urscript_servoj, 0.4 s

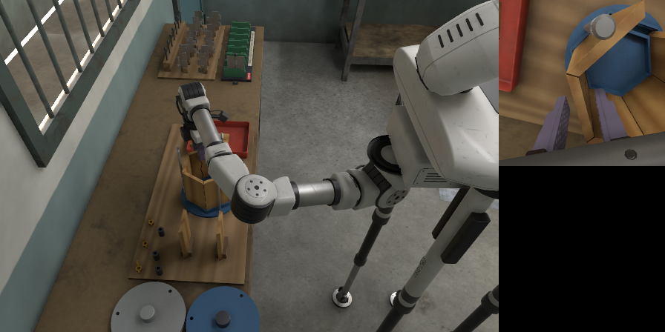R joints -23 99 82 90 81 98 85, 749 -205 969, 0 0 -100, -47 89 0, 30. Torso joints 599. Camera 585 653 1829, 0 -68 -73, -100 -2 1
servoj([-0.4092, 1.7249, 1.4353, 1.5650, 1.4194, 1.7083, 1.4811])
rq_move(185)
set_torso([0.599])

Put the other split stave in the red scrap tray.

rq_move(254)
